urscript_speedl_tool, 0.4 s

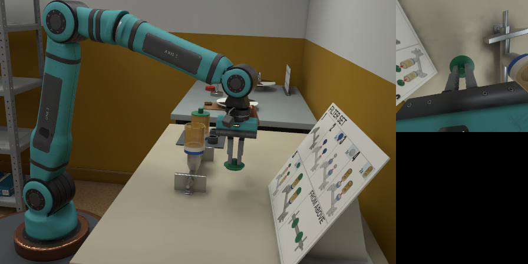R 119 402 1034, 0 100 0, -99 0 16, 14. Camera 1273, 1 30 95, 100 -4 0

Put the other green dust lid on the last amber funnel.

speedl(in_tool([-0.006, 0.048, -0.215, 0.00, 0.00, 0.00]), a=5)
rq_move(235)
